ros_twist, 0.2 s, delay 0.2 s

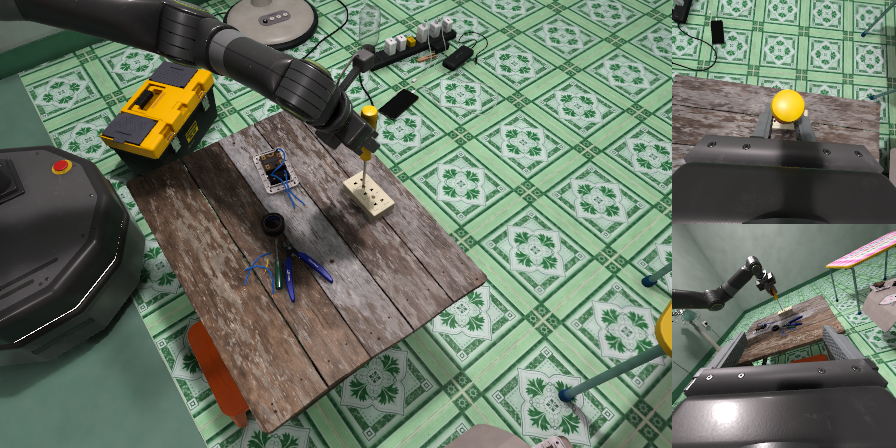R 617 50 558, -9 99 -7, 94 6 -34, 110. L 483 698 516, 0 57 -82, 100 0 0, 27. Camera 880 339 1080, -43 31 -85, 59 81 0

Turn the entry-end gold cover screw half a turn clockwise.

right_twist: {linear: {x: 0.000, y: 0.000, z: 0.000}, angular: {x: 0.00, y: 0.00, z: 0.00}}
right_gripper: {position: 0.110}
left_twist: {linear: {x: 0.002, y: 0.000, z: 0.006}, angular: {x: -0.01, y: 0.00, z: 0.26}}
left_gripper: {position: 0.000}
